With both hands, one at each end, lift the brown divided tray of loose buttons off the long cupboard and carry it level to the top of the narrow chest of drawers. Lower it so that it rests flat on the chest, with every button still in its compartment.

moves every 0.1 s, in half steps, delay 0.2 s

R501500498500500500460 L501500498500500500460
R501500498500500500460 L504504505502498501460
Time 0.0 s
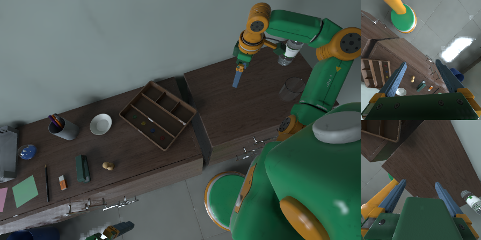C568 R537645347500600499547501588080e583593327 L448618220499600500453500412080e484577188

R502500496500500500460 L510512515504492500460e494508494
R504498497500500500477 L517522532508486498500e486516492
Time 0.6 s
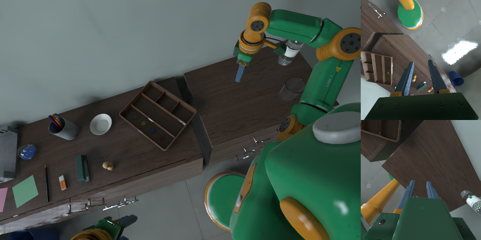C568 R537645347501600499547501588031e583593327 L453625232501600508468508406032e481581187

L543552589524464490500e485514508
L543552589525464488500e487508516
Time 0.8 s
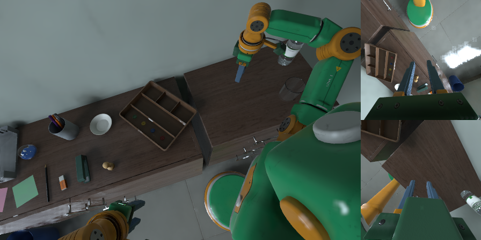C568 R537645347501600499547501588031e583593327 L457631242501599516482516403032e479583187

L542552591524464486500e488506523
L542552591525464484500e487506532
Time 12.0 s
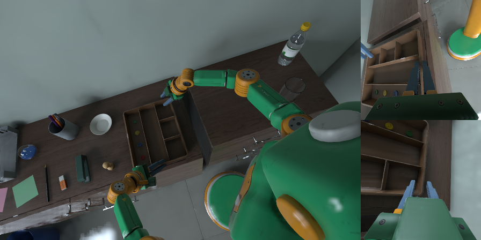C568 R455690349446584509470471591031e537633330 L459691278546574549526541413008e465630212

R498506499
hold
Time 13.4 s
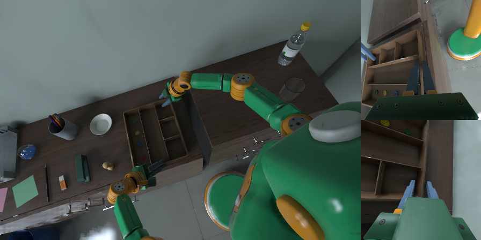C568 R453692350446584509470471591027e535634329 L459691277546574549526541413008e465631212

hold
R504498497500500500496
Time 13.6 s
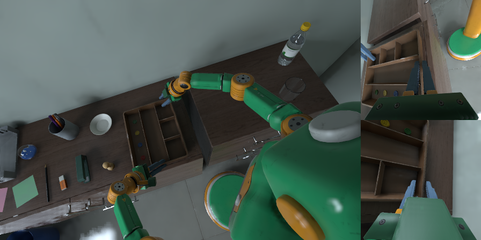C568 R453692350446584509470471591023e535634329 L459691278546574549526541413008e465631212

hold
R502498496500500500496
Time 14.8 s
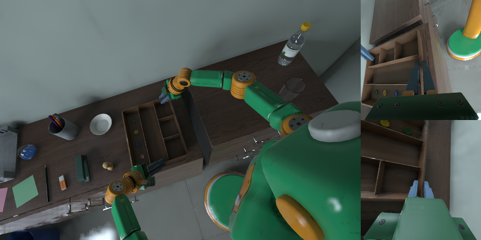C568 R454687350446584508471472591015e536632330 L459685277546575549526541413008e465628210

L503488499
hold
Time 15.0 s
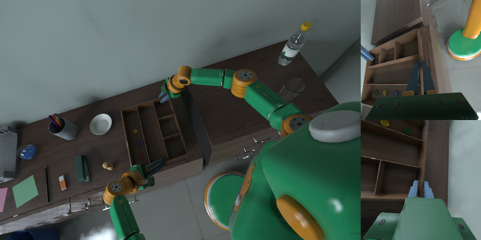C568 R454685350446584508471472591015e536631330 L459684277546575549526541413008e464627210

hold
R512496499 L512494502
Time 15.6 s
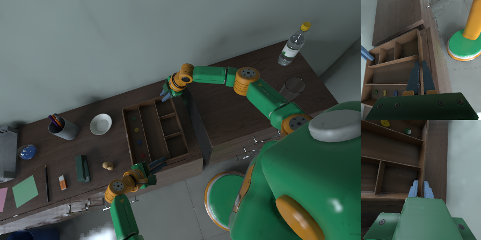C568 R458684352446584508470472591015e541630333 L463683279546575548526541412008e464624208

R588498531 L583494531
R593500534504502500500 L590498535
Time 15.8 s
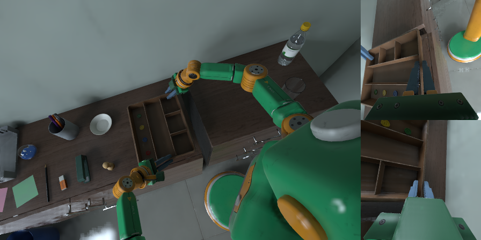C568 R466683355446584508471472592015e549630335 L471682283545575548525541412008e464623208

R596500536 L594496537503502499500
R596500536 L593496534
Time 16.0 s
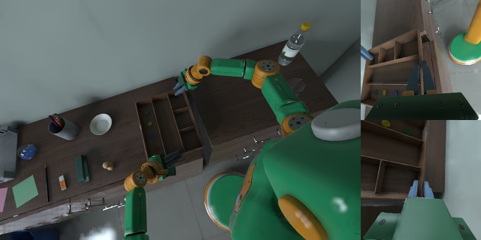C568 R476683359446583509471472592015e558628337 L481682287545575548525541412008e464623209

R596500536503502499500 L592496536e508482552
R598500537 L594496537501504498500e514484558
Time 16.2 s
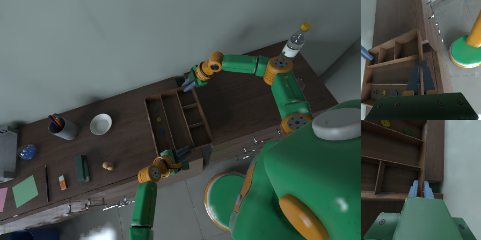C568 R487683363445583509472472592015e566626337 L491682291545575548525541412008e464621213

R598500537 L592496536e519486565
R598500537 L592496536
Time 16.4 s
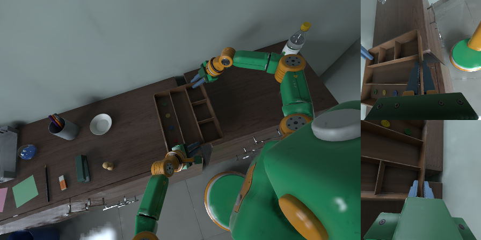C568 R497683368445583509473472592015e574624336 L501682295546575547524541412008e466619219

R598500537504502497500 L592498536
R598498537 L594496537502502501500
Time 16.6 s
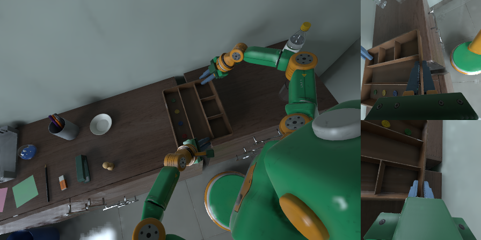C568 R508684372445583509473473592015e580621335 L511682300547575547524541412008e468616226

R596500536504502497506 L592496536502504501497
R593504534 L586500535
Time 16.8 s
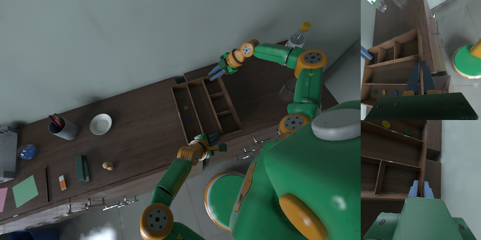C568 R518683376446583509473473592015e583618333 L521682304547575547523541412008e473613234

R586510530505502498500 L579504531
R573516526 L567510527
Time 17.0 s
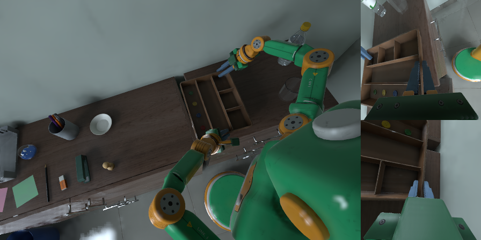C568 R528684381446583509474473593015e585616332 L531683308547575546522541411008e480612242

R561520522 L554516522e534536530
R543522514e495510502 L537520515504502500500e516558513
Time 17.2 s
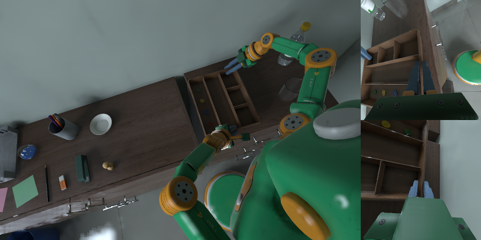C568 R536685384445583510475472593015e586616332 L539684311547575546522540411008e486612247

R525522509e488516505 L520518509e508558502
R512522502503500499500 L510516503e503542499
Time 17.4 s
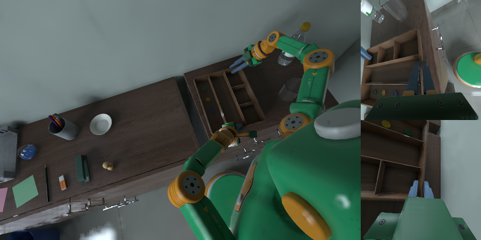C568 R541688386446583510475472593015e585618333 L543687313548575546521541411008e487618248

R504518500 L503514499
R504512497 L501510498
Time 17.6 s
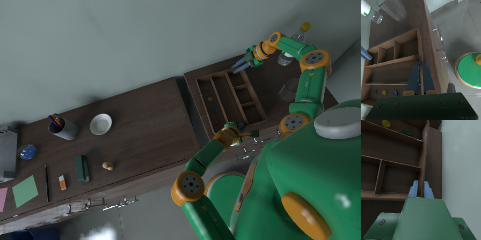C568 R542690386446584510475472593015e584619333 L544689314548575546521541411008e488623248

R502506496 L501506498
R499502497503500499500
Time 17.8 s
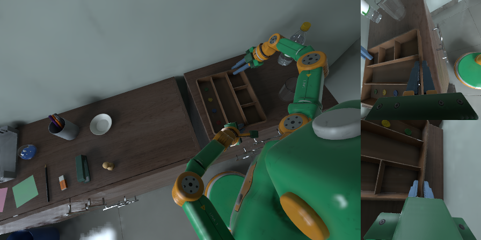C568 R543692386446584510475472593015e583620333 L545690314548575546521541411008e488624248

L499498497
hold
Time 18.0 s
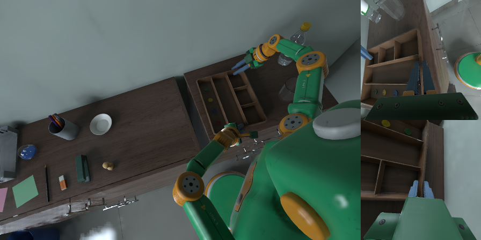C568 R543692386446584511475472593015e583620333 L545691314548575546521541411008e488624248

hold
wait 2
R499498497 L499498497
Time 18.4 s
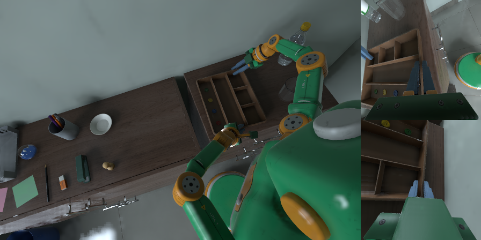C568 R542692386446584511475472593015e583620333 L544691314548575546521541411008e488624248

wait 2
R499498497503500499516 L499500497500500500523e501512498
Le501516498
R500496496
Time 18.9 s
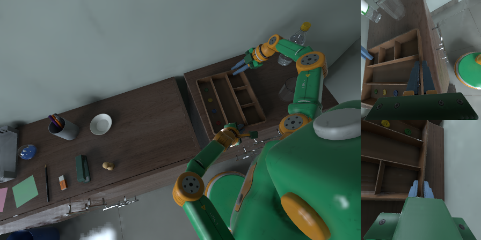C568 R542692387447584511475472593021e583620334 L544691314548575546521541411009e488625248

L502498496
hold
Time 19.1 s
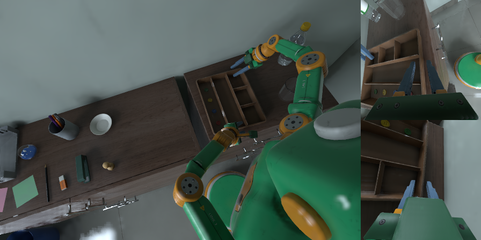C568 R542692386447584511475472593031e583620333 L544691314548575546521541411031e487626248

Le501510498
L502498496
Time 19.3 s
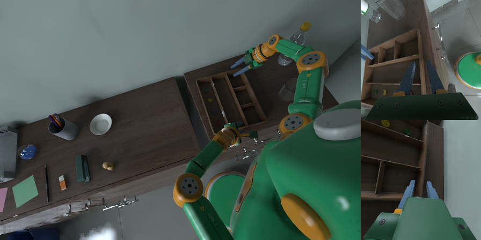C568 R542692386447584511475472593031e583620333 L544691314548575546521541411031e487626248

R503492495 L501492494e497508496
R507484495 L502486492e494504494
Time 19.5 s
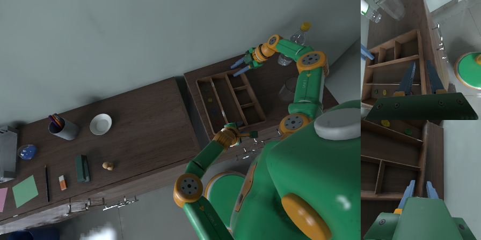C568 R542692387447584511475471593031e583620333 L544690314548575546521541411031e487627247

R514474491 L503474486e491494495
R521464491 L505462482e488484493
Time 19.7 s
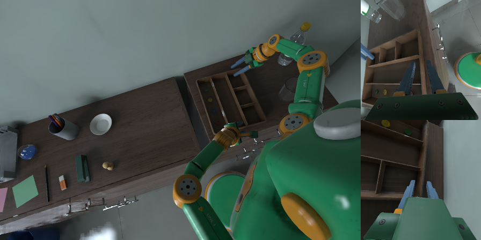C568 R543690386447584512475471593031e584619333 L544688313548575546521541411031e486627247

R524452490 L506450480
R524444490 L504442480
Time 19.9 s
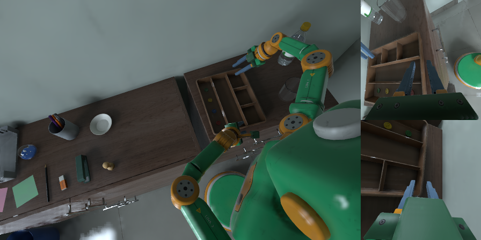C568 R545687386447584512475471593031e586616332 L545685312548575546521541411031e485625246

R522438489 L506438480
R518438492 L505438482501500498500
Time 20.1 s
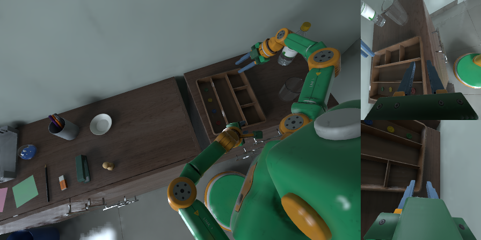C568 R548681385447584512475471593031e589613330 L545679310548575546521541411031e483621245

R513450493499498502500 L505448487
R506466494 L503464490
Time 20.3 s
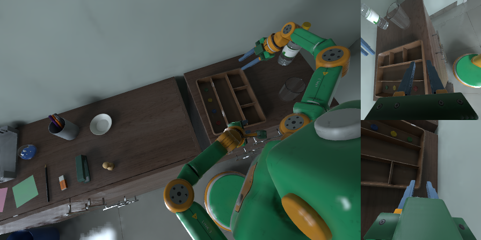C568 R550674385447584512475471593031e591610328 L546672308548575546522541411031e482617244

R502482496 L503482495
L502496496500500500500
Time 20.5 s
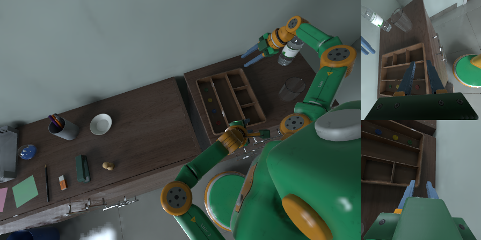C568 R551670385446584511475472592031e592609328 L546667307548574546522541411031e481615243

hold
L502500496
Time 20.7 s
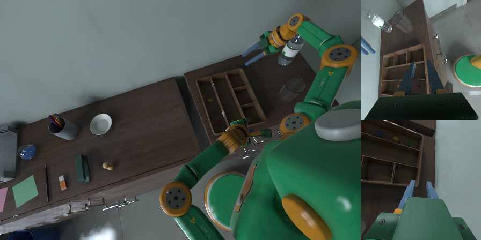C568 R551670385446584511475472592031e592609328 L546667308548575546522541411031e481614243

hold
hold
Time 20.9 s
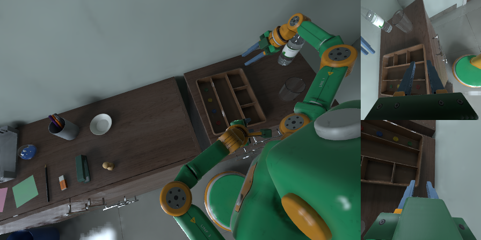C568 R551670385446584511475472593031e592609328 L546667307548575546522541411031e481614243

hold
hold
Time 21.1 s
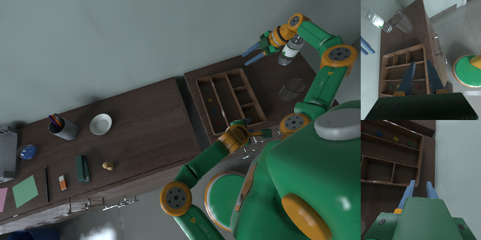C568 R551670385446584511475472592031e592609328 L546667307548574546522541411031e481614243

hold
hold
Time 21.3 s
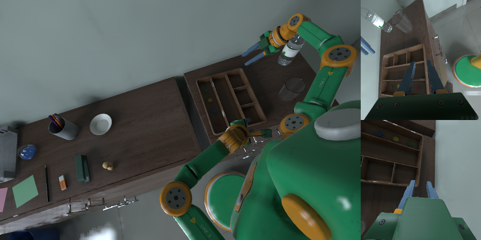C568 R551670385446584511475472593031e592609328 L546667307548574546522541411031e481614243

hold
hold
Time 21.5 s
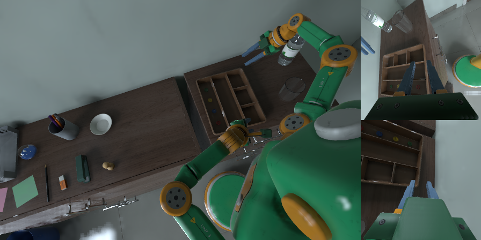C568 R551670385446584511475472593031e592609328 L546667307548574546522541411031e481614243

done
